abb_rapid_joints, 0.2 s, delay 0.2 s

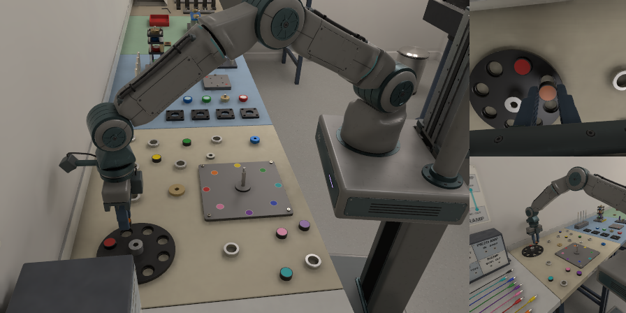R joints -27 56 1 68 -1 56 18, 634 298 899, 0 0 -100, 17 -98 0, 24. Torso joints 555. Base. Camera 415 879 1490, 0 -81 -58, -100 -3 5
MoveAbsJ [-26.6,55.7,1.2,68.4,-0.8,55.9,17.8], vmax, fine, tool0;
g_MoveTo 23.7;
Set_torso [554.7];
Set_base [0.0,0.0,0.0];

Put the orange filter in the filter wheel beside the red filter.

MoveAbsJ [-26.7,56.5,1.2,68.3,-0.8,55.1,17.8], vmax, fine, tool0;
g_MoveTo 0.3;
